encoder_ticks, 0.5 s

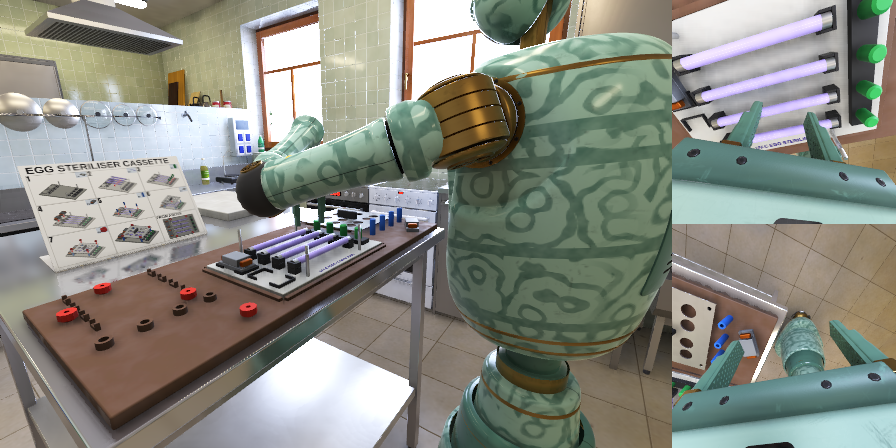R joints 140 68 -126 109 -109 109 -136, 426 -376 212, -1 0 -100, -69 -72 0, 110. L joints 74 31 -60 99 127 -141 -84, 492 162 116, 0 1 -100, -31 -95 -1, 54. Torso joints 338. Base. Camera -160 669 323, 71 -65 -26, -68 -73 -3
3640,2820,613,3284,806,3289,505,110,2892,2405,1361,3169,3492,446,1089,54,338,0,0,2048

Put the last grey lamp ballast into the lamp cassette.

3638,2820,612,3284,806,3288,505,110,2913,2172,1293,3093,3443,456,997,54,339,0,0,2048
